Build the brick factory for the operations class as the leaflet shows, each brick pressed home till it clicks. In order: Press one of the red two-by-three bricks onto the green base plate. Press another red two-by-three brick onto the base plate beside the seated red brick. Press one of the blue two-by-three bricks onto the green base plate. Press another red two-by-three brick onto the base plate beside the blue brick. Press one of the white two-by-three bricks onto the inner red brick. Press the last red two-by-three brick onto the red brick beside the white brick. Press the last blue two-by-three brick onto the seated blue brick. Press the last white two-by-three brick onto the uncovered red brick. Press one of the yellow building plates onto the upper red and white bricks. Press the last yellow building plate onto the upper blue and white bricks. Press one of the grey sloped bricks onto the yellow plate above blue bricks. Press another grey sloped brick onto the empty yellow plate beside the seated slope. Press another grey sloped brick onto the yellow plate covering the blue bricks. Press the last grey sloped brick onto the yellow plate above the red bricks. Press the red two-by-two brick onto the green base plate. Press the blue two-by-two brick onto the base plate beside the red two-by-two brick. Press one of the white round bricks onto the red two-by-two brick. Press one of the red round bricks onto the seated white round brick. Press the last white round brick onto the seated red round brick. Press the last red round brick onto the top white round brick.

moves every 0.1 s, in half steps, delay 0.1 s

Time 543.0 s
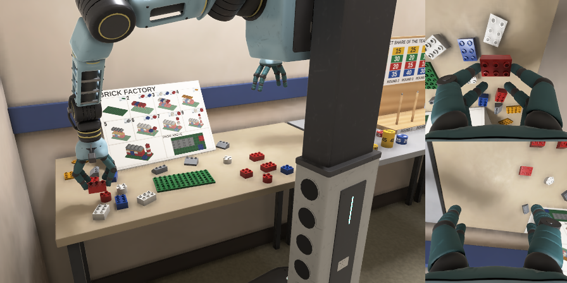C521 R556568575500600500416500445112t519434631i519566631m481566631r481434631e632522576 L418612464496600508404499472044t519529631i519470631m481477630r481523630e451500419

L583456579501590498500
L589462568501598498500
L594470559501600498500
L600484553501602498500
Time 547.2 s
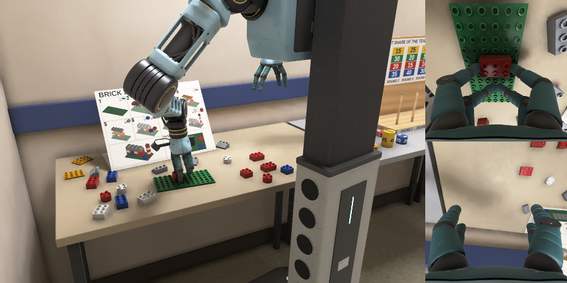C521 R557568575500600500416500445112t519434631i519566631m481566631r481434631e632522576 L475625499508600502470500595044t519528630i519468631m481494625r481507625e467539428

L501494496t500510500i500491500m500482503r500517503
L503488497t500512500i500490500m500477505r500523505
L503478499t500505501i500496500m500478505r500522505
L503466499i500501500m500484503r500515503
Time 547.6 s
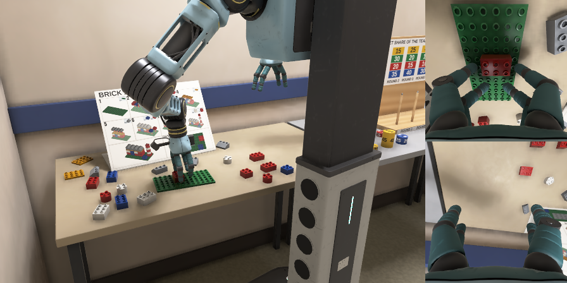C521 R556567575500600500416500445112t519434631i519566631m481566631r481434631e632522576 L475624499508600503470500595063t519539630i519460631m481476629r481524629e467538427

L508452501500496500500i500503500r500509501
L520442504500492500500m500494501r500505501
L543436510500482500500t500499500r500503500
L566434518500472500500m500498500
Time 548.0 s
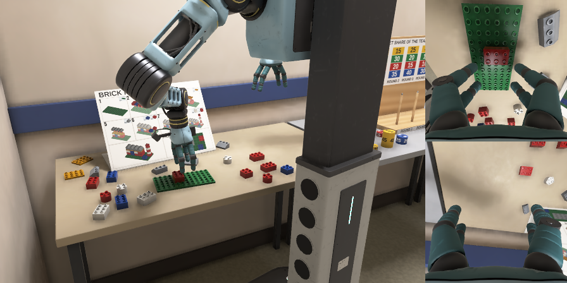C521 R556568575500600500416500445112t519434631i519566631m481566631r481434631e632522576 L477615499508600503467500594059t519538631i519462631m481464631r481535631e465535426

L592440527500454500500e539542509
L609450533500436500500r500501500
L616466537500416500500
L614478536500404500500
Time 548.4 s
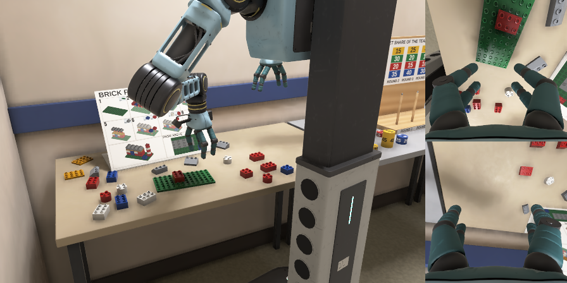C521 R556568575500600500416500445112t519434631i519566631m481566631r481434631e632522576 L493605504506600505440500580059t519537631i519462631m481463631r481537631e470540427

L608488536501396498500e617570529
L605496533501394498500e628560526
L606504531501394498500e634546528
L608510530500396500500e636532529
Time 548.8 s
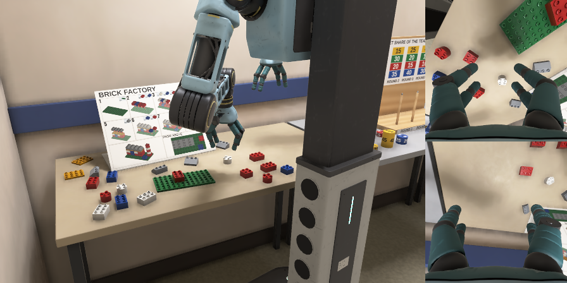C521 R556568575500600500416500445112t519434631i519566631m481566631r481434631e632522576 L513603511503600508404500528059t519537631i519462631m481463631r481537631e490553432

L614518530500402500500e635520531
L616524531502410501500
L609532526502430501500
L596540522502448501500
